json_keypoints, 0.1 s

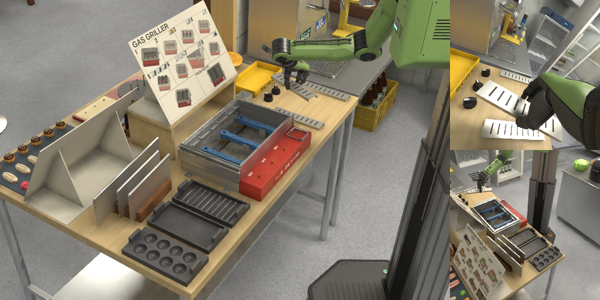R 330 -472 961, 5 -11 -99, -78 -62 3, 38, tips 15 20 124, 24 74 125, 6 74 125, -10 42 56. Base. Camera 561 1343 2008, 1 -80 -60, -100 -1 0
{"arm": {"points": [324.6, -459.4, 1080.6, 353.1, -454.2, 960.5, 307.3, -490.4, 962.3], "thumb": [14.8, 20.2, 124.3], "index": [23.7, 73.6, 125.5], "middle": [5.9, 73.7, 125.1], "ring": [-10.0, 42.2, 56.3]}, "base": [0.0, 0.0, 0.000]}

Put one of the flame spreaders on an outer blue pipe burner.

{"arm": {"points": [324.6, -459.3, 1081.1, 347.3, -458.7, 961.2, 313.2, -485.6, 962.5], "thumb": [17.1, 42.7, 119.1], "index": [22.6, 61.9, 123.3], "middle": [6.1, 62.0, 122.2], "ring": [-10.0, 42.2, 56.2]}, "base": [0.0, 0.0, 0.016]}
